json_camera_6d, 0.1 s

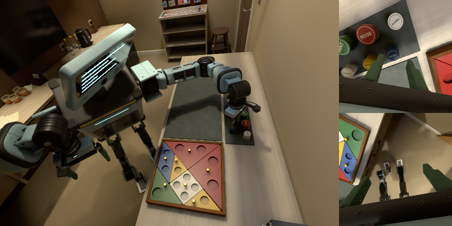R -278 190 583, 17 69 70, -86 45 -23, 110. L 324 48 829, 17 69 70, -72 57 -39, 47. Base. Camera 767, -17 -69 -70
{"right": {"position": [-0.278, 0.190, 0.583], "rotation": [0.478, 0.567, -0.671, -0.861, 0.454, -0.230], "gripper": 0.110}, "left": {"position": [0.324, 0.048, 0.829], "rotation": [0.673, 0.438, -0.596, -0.720, 0.572, -0.393], "gripper": 0.047}, "base": [0.000, 0.000, 0.000]}

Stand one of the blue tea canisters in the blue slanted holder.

{"right": {"position": [-0.278, 0.191, 0.583], "rotation": [0.478, 0.567, -0.671, -0.861, 0.454, -0.231], "gripper": 0.110}, "left": {"position": [0.331, 0.055, 0.843], "rotation": [0.673, 0.439, -0.595, -0.720, 0.574, -0.391], "gripper": 0.047}, "base": [0.000, 0.000, 0.000]}
